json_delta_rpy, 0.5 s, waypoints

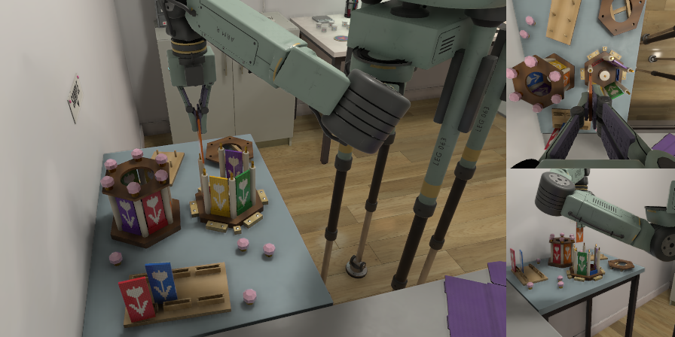R 596 -175 238, -1 0 -100, -89 45 1, 3. Base. Camera 958 420 617, -53 -61 -59, -76 66 -1

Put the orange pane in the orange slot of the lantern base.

{"arm": {"position": {"x": 0.0, "y": -1.4, "z": -67.4}, "rotation": {"roll": -0.7, "pitch": -0.2, "yaw": 0.5}, "grip": 0.00}, "base": {"forward": -0.1, "left": 0.0, "turn_left": 0.0}}
